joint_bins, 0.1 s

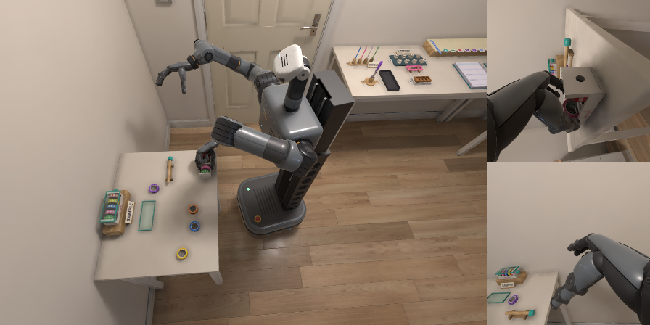R joints -11 57 41 122 -100 60 -132, 494 -325 287, 48 64 -61, 87 -45 21, 96, tips 17 -13 122, 29 106 124, 6 107 125, -18 107 121. L joints 120 4 -116 114 78 -99 112, 425 -17 36, 17 75 -64, -98 10 -16, 29, tips 16 -14 123, 26 -75 125, 6 -45 63, -14 -42 57. Torso joints 607. Base. Camera 439 606 1105, -16 -48 -86, -96 27 3

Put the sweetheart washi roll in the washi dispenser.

128 128 128 128 128 128 128 255 128 128 128 128 128 128 128 128 128 128 128 128 128 129 128 128 128 128 128 93 129 132 128 129 121 128 128 129 131 128 128 130 128 128 128 128
